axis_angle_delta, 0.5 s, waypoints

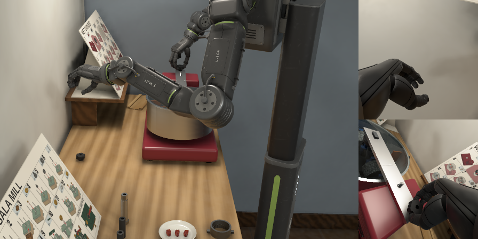R 381 -224 249, -2 -3 -100, 61 79 -3, 23, tips 12 23 104, 20 60 105, 4 58 104, -8 34 51, -18 34 46. L 500 310 304, 58 0 -82, -82 0 -58, 22, tips 12 -22 104, 18 -57 106, 3 -57 106, -11 -58 102, -23 -59 92. Base. Camera -276 1420 795, 34 -85 -40, -92 -39 5

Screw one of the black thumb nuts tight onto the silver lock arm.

right position: 0.2 0.1 0.1; rotation: 0.01 -0.03 -1.00 57.0; gripper: 0.9; thumb: 0.1 0.9 -0.2; index: 0.0 -0.5 -0.1; middle: 0.0 -0.4 -0.1; ring: 0.0 0.0 -0.2; little: 0.0 0.0 -0.1
left position: 0.0 -0.1 0.0; rotation: 0.53 0.82 0.21 0.1; index: 0.0 0.0 0.0; middle: 0.0 0.0 0.0; little: -0.1 0.0 0.0
base: 0.0 0.0 0.0
